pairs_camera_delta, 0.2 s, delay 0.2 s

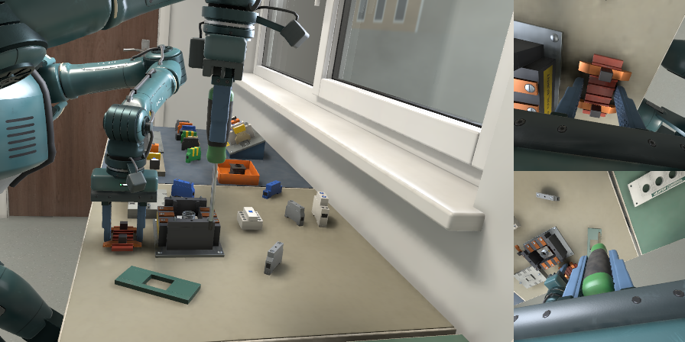R -50 -55 602, -12 95 30, 2 30 -95, 29. L -245 117 834, -11 95 30, -97 -3 -26, 45. Base. Camera 402, 12 -95 -29

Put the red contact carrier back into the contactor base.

R: position x=+0 y=+0 z=+0 grip=-29 | L: position x=+0 y=+1 z=+0 rotation rx=+0.0 ry=-0.1 rz=-0.1 grip=-15
